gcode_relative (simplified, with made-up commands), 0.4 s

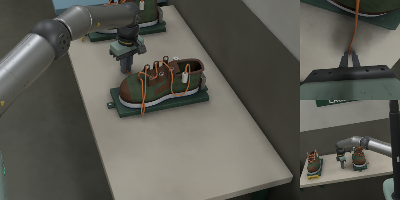R 572 500 12, -1 5 -100, -94 -33 0, 12. Camera 235 -607 932, 27 68 -68, 95 -32 5

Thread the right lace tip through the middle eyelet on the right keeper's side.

G91 G1 X6.7 Y-20.4 Z-0.8 A-3.0 B-0.8 C0.0 S12.2
